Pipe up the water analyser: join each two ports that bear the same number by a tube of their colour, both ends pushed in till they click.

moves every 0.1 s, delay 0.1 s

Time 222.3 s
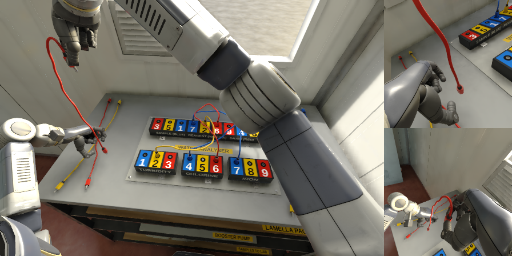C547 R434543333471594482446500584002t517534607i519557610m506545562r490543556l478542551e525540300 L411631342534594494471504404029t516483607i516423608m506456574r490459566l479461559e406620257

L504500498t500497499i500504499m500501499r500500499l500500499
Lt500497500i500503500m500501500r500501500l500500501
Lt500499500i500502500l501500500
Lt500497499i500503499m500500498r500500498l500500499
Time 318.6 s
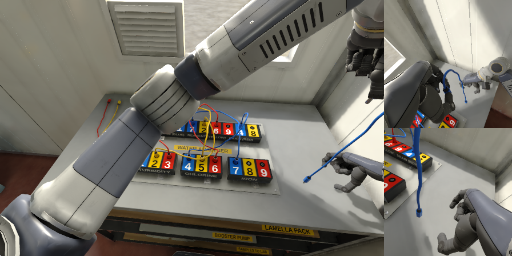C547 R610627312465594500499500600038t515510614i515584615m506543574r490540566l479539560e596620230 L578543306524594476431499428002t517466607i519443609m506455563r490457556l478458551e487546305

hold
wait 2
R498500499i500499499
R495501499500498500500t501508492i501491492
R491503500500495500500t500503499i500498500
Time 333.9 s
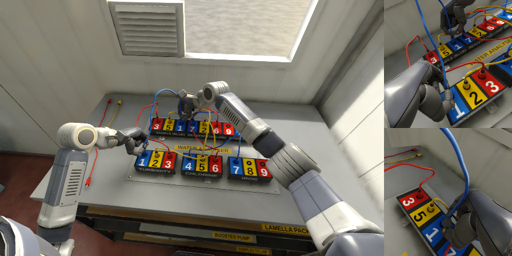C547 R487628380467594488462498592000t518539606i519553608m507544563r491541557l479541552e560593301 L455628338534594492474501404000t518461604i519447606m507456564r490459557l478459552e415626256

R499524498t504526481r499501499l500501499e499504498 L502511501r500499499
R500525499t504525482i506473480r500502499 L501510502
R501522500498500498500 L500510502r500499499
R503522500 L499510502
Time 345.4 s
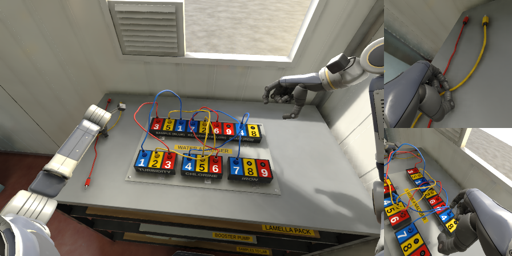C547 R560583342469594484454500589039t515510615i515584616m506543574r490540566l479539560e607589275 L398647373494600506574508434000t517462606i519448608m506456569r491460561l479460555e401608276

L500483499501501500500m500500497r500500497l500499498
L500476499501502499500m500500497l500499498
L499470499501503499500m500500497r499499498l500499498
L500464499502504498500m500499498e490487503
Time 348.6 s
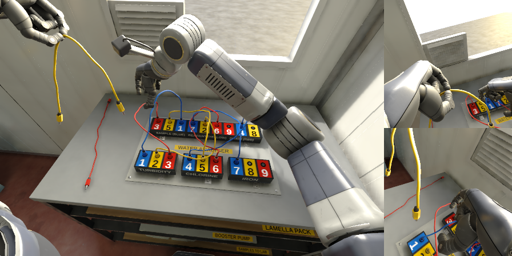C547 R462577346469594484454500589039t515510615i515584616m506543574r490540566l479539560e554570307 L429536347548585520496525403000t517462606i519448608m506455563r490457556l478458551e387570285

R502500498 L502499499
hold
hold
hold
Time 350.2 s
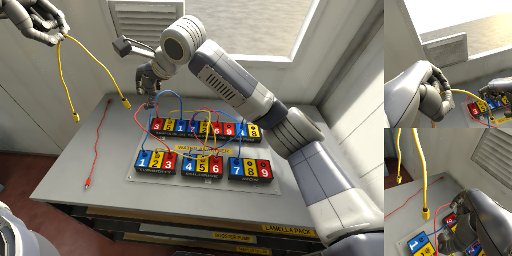C547 R463577346469594484454500589039t515510615i515584616m506543574r490540566l479539560e554570307 L429536347548585520496525403000t517462606i519448608m506455563r490457556l478458551e387570285

hold
hold
hold
hold
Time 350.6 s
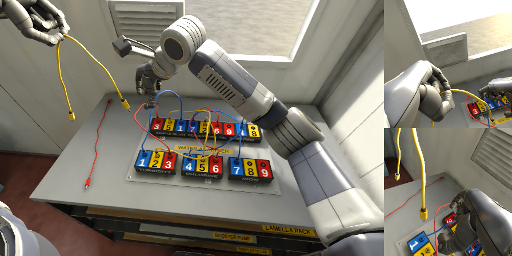C547 R463577346469594484454500589039t515510615i515584616m506543574r490540566l479539560e554570307 L429536347548585520496525403000t517462606i519448608m506455563r490457556l478458551e387570285

hold
hold
hold
hold
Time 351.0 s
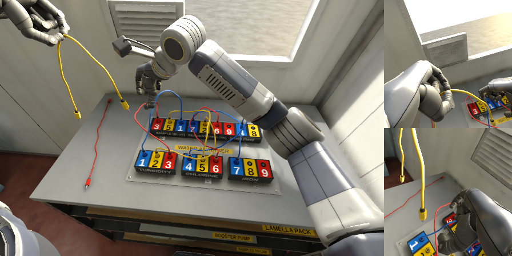C547 R463577346469594484454500589039t515510615i515584616m506543574r490540566l479539560e554570307 L429536347548585520496525403000t517462606i519448608m506455563r490457556l478458551e387570285

hold
hold
hold
hold
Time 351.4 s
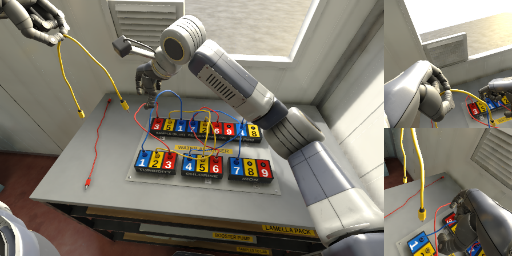C547 R463577346469594484454500589039t515510615i515584616m506543574r490540566l479539560e554570307 L429536347548585520496525403000t517462606i519448608m506455563r490457556l478458551e387570285

hold
hold
hold
hold
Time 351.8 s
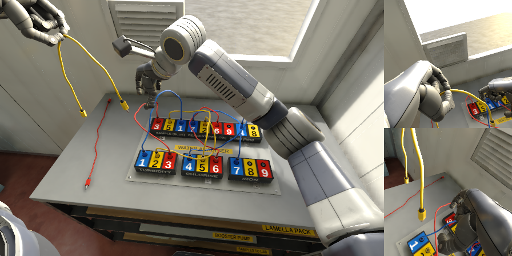C547 R463577346469594484454500589039t515510615i515584616m506543574r490540566l479539560e554570307 L429536347548585520496525403000t517462606i519448608m506455563r490457556l478458551e387570285

hold
hold
hold
hold
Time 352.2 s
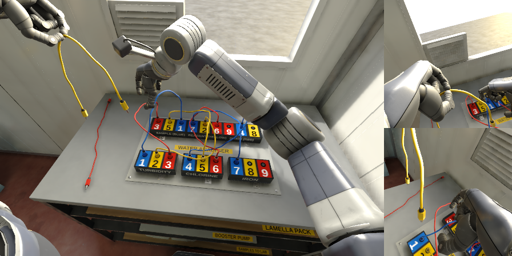C547 R463577346469594484454500589039t515510615i515584616m506543574r490540566l479539560e554570307 L429536347548585520496525403000t517462606i519448608m506455563r490457556l478458551e387570285

hold
hold
hold
hold
R500498498499498499500t500502497i500497496
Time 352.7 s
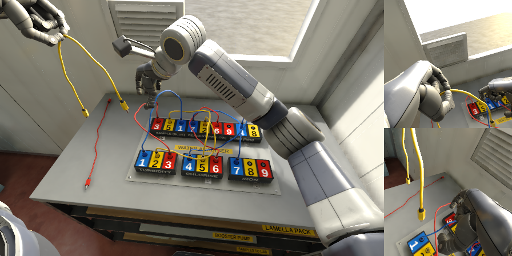C547 R463577346469594484454500589039t515510615i515584616m506543574r490540566l479539560e554570307 L429536347548585520496525403000t517462606i519448608m506455563r490457556l478458551e387570285

R498498497497495498500t502511492i502489492
R494497496496491496500t500503500i500497500l500500499
R492497495495487495500t500504499i500497500m500500498r500501498l500501498
R490497493493484494500t500500496i500499497m500500501r499500500l500501500
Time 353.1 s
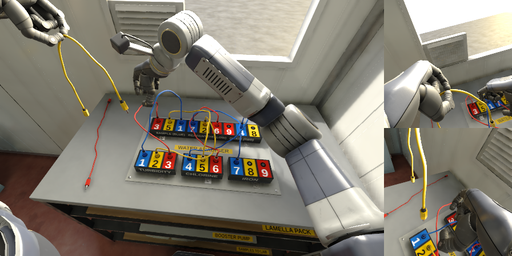C547 R461577345474594479447505585028t516517610i516576610m506543574r490540566l479539560e551568307 L429536347548585520496525403000t517462606i519448608m506455563r490457556l478458551e387570285

R489497492492484493500t501504495i501499495m500500501r500500501l500500501
R489497491494487494500t501501496i501499496
R490498490496490496500t501504499i501496499
R494499492498494498500t500501499i500497499r500500499l500500499 L502499498
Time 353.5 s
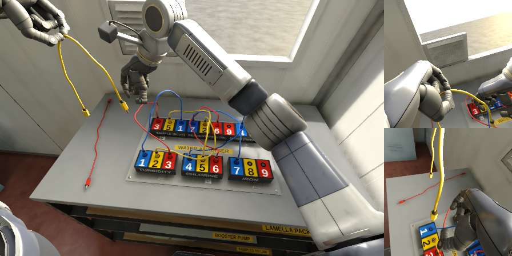C547 R457576342490593464431519570026t516518607i516576608m506543574r490540566l479539560e540561307 L429536347548585520496525403000t517462606i519448608m506455563r490457556l478458551e387570285

R497500494499497499500t500502500i500497500r499500500l501500500
hold
Rt500503499i500497499m500500498r500500498l500500498
R501499499t500499500i500499500m500500499r501500500l500500499
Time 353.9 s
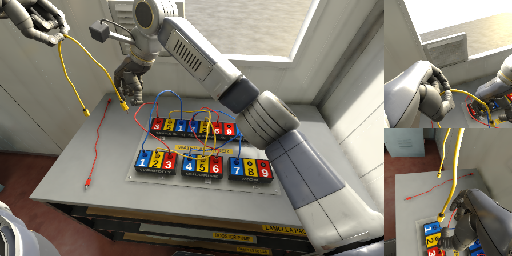C547 R455576339494592462427522565022t516521606i517572607m506543574r490540566l479539559e536559306 L429536347548585520496525403000t517462606i519448608m506455563r490457556l478458551e387570285

Rt500501500i500497500m500500499r500500499
R500499498t500504500i500497501m500500501r500500501l500500501
R498500495500502500500i501496501
R496501493500503500500t501504500i501496500
R495502492500503500500t501503500i501495500
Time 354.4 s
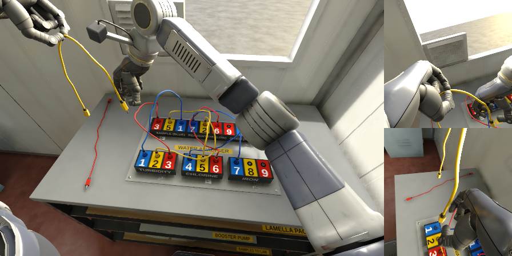C547 R454576338494592462428522566016t517525606i517568608m506543574r490540566l478539559e536560306 L429536347548585520496525403000t517462606i519448608m506455563r490457556l478458551e387570285

R496502492500502500500i500495500e501500500
R498501494500501500500t500502500i500495500
Rt500503500i500495500
Rt500503500i500495500
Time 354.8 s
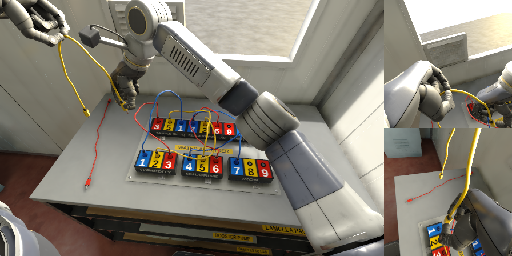C547 R452577336493592462430523568011t517528606i518563608m506543574r490540566l478539559e536560306 L429536347548585520496525403000t517462606i519448608m506455563r490457556l478458551e387570285

Rt500504500i500495500
Rt500504500i500495500
Rt500504500i501495500
Rt501503498i501496497
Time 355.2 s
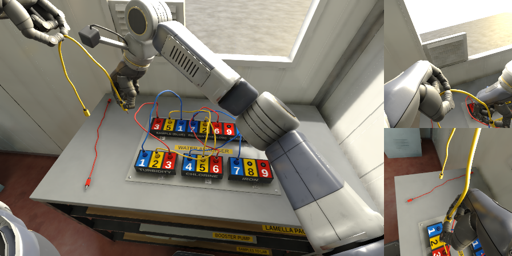C547 R452577336493592462430523568003t517532607i518557609m506543574r490540566l478539559e536560306 L429536347548585520496525403000t517462606i519448608m506455563r490457556l478458551e387570285

Rt502513493i503487491m500500498r500501498l501500498
Rt503522486i505480483m500500497r500500497
Rt503525484i506477481m500500497l501501497
Rt503526483i506475481m500500497r500500497
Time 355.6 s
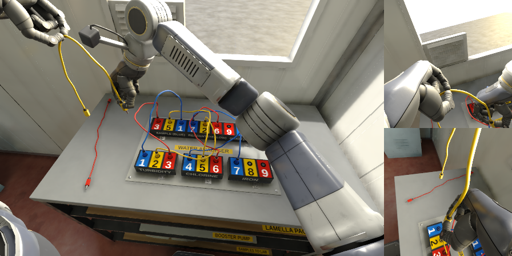C547 R452577336493592462430523568002t518533606i518557608m506544572r490541564l479539558e536560306 L429536347548585520496525403000t517462606i519448608m506455563r490457556l478458551e387570285

Rm500500497r500500497l501500498
Rt502526482i506475480m500500497r500500497l500500498
Rt502526481i506475479m500500497r500500497l500500498
R498495498501501501500 L497501499t500501502i500499501m500500502r500501502l500501501
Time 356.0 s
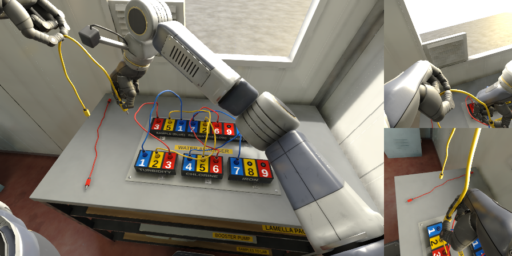C547 R452577336493592462430523568002t519534607i519557609m506544568r490540560l479540555e536560306 L429536347548585520496525403000t517462606i519448608m506455563r490457556l478458551e387570285

R495489497501502501500m500500497r500501497l500501498 L491504500500501501500t498516507i497482506m500501504r500502506l501502505
R491481495502504502500 L483508500499501501500t498525508i496470507m500501509r500502505l501503506
R487474494504505504500m500500497l500501498 L476511501498501501500t497521505i496472505m500500506r500502507l501502506e495505491
R484468493505506505500 L470514502497501502500t498515502m500500506e494505489
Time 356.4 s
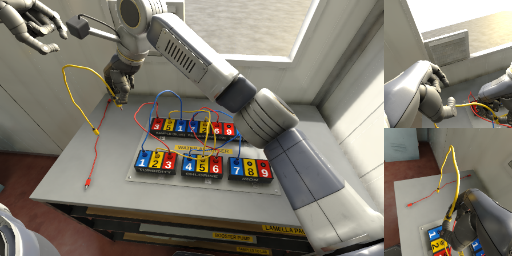C547 R448571335489593464433519571001t519534607i519557609m506544565r490541557l479541552e535558306 L423539347548586519495524403024t515480614i516426615m506456569r490459561l479461556e387572284

R482463492505507505500m500501498r499501499l500501499 L466516502497502503500t500507500i500494500m500500504r500500504e495505490
R481461491506508505500 L468520502497502503500t500504500l500500502e497506493
R481462492506508505500 L471524501497502503500e497508492
R483466493505507505500r500502499 L477531500497502503500t501500500e498513491
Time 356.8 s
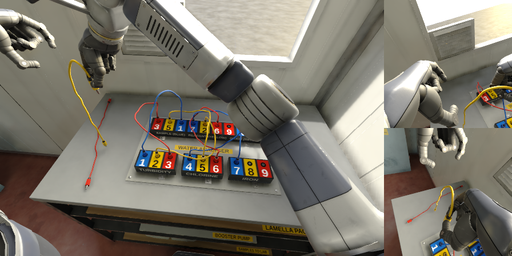C547 R440555333478594474440508579002t519534607i519557609m506545563r490542557l478542551e530549304 L409547349545588513491519402039t514490614i515416616m506456574r490460566l479461559e385574279

R486472494504505504500 L484538498496502503500t501500500
R491480495503504503500 L491546496496502503500
R495487496502503502500 L495551495495502503500
R498493497501501502500 L497552495495502504500
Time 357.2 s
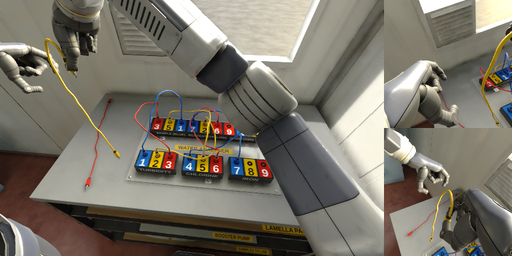C547 R434545331472594481446501584002t519534607i519557609m506545563r490543556l478542551e525542301 L402566348542591507488513402039t515490614i515416616m506456574r490459566l479461560e385583275

L498553495495503504500e507528486
L498553495496503504500e508526485
L497552495496503503500e509525486
R501499499 L499551495496502503500
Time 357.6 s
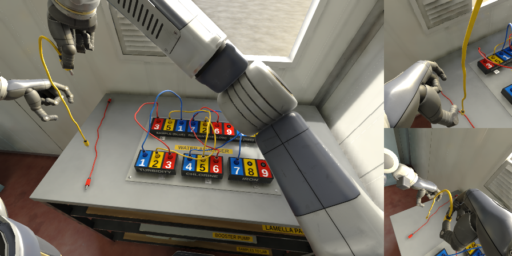C547 R433544331471594481446500584002t519534607i519557609m506545563r490543556l478542551e525542300 L400590346537593498483505402039t515490614i515416616m506456574r490459566l479461560e388596269

L501551495497501503500
L505549497498501502500
L508547497
L508541498
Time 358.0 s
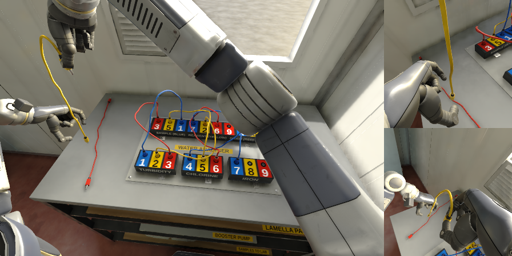C547 R433543331471594481446500584002t519534607i519557609m506545563r490543556l478542551e524541300 L401612344534594493481500402039t515490614i515416616m506456574r490459566l479461560e394607263

L508534498e512515490
L506524498
L504514498
L503506499
